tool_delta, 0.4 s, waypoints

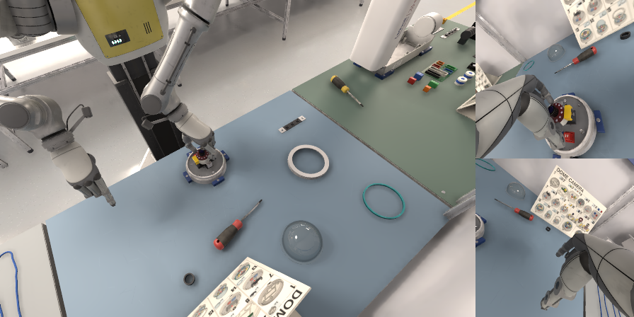R -388 561 322, 0 100 0, 59 0 -81, 64, tips 10 -3 135, 16 107 136, 7 47 80, -11 43 71. L -144 628 474, 1 100 -1, -89 1 46, 29, tips 15 -20 122, 16 -82 124, 7 -47 80, -11 -43 71. Base. Camera 705, -3 81 59, 100 4 0

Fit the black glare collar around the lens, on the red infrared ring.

R501505502500500502510t499493498i501503499m500500500r500500500 L500500497500500500501t500500500i500500500m500500500r500500500
